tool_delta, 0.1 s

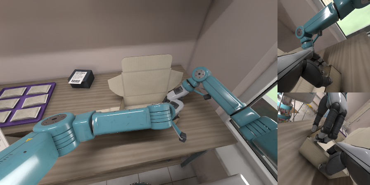R 176 520 367, 0 100 0, -99 0 -16, 5, tips 14 38 123, 21 58 125, 4 59 124. L 161 466 279, 13 98 15, -61 20 -77, 37, tips 16 -21 124, 21 -75 125, 4 -71 125. Base. Head -11 48. Camera 557, 0 74 67, 100 0 0

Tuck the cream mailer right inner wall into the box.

R499499499500500500495t502506498i500495499m501498499 L498501501497499499499t499500500i499501500m500500500 B500500500 E500500
